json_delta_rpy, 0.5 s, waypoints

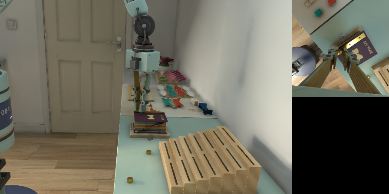R 733 -35 101, 0 0 -100, 75 -67 0, 16. Base. Camera 701 -1068 466, 5 95 -30, 100 -3 6

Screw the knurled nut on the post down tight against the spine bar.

{"arm": {"position": {"x": -0.2, "y": 0.4, "z": 0.3}, "rotation": {"roll": -0.4, "pitch": 0.1, "yaw": -47.2}, "grip": 0.00}, "base": {"forward": 0.1, "left": 0.0, "turn_left": 0.0}}
